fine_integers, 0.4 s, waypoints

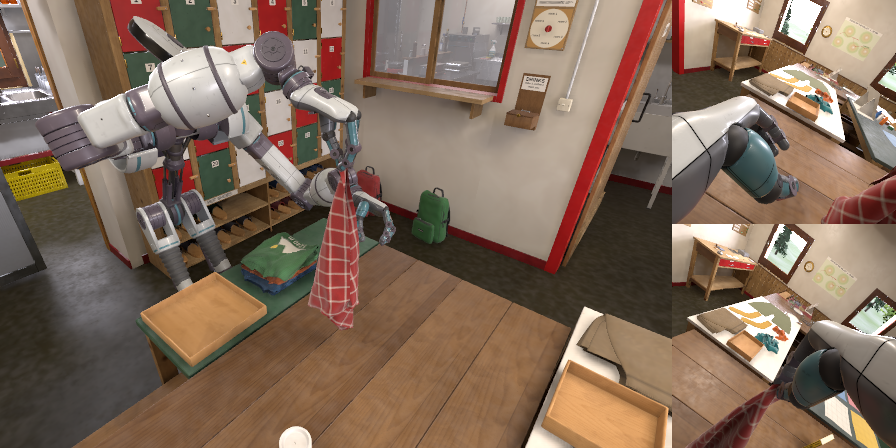R 892 -58 606, 20 3 -98, 97 15 20, 0, tips 19 51 153, 30 64 155, 6 61 153. L 819 186 265, 47 -67 -58, -82 -57 1, 44, tips 22 -26 154, 30 -90 155, 6 -90 154. Base. Camera 1380 -661 902, -56 66 -51, 76 65 2
89188,-5800,60631,19573,22736,2300,0,1945,5110,15314,2955,6357,15517,623,6086,15340,81928,18559,26490,21853,-11278,11272,4386,2157,-2550,15356,2973,-8967,15457,590,-8985,15443,0,0,0

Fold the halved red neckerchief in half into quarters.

89190,-5661,61132,17953,24142,2430,0,2315,6776,14723,2911,5019,14960,652,5713,15163,81930,18558,26488,21853,-11278,11272,4368,2092,-2600,15393,2970,-8972,15454,596,-8959,15421,6,2,2
